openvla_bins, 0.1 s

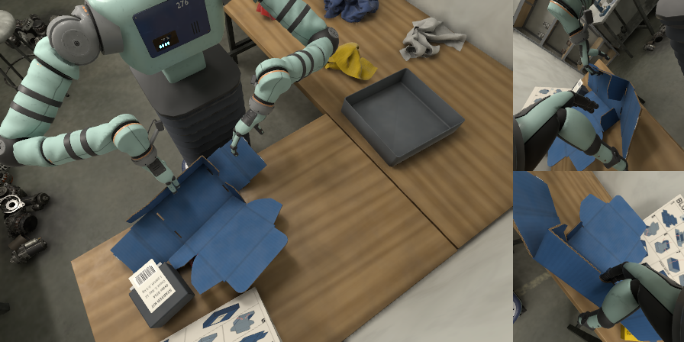R -256 24 846, -10 27 96, 63 76 -15, 48, tips 13 9 105, 18 70 105, 4 69 105. L -24 -85 821, 10 51 85, 77 -59 26, 81, tips 13 10 103, 17 -88 105, 4 -90 105. Base. Camera 1710, -6 -45 -89

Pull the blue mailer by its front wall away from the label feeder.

128 129 128 128 127 126 148 128 130 128 128 127 128 128 127 128 128 128 128 128 128 128 255 128 128 128 128 128 128 128 128 128 128 128 128
